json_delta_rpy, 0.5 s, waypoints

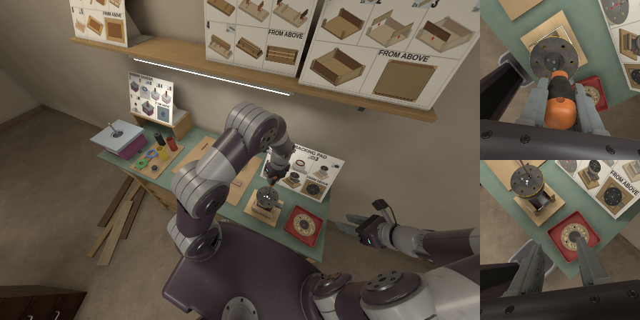R 324 -245 380, 33 47 -82, 82 -58 -1, 44. L 423 48 324, 1 0 -100, 73 -69 1, 33. Base. Camera 9 30 975, 55 25 -80, 42 -91 0

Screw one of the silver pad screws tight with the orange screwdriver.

{"right": {"position": {"x": 0.5, "y": 0.4, "z": -0.2}, "rotation": {"roll": 0.2, "pitch": -0.6, "yaw": 0.5}}, "left": {"position": {"x": -0.1, "y": 0.3, "z": 6.8}, "rotation": {"roll": -0.4, "pitch": 0.0, "yaw": 31.6}, "grip": 0.00}, "base": {"forward": 0.0, "left": -0.7, "turn_left": 0.0}}
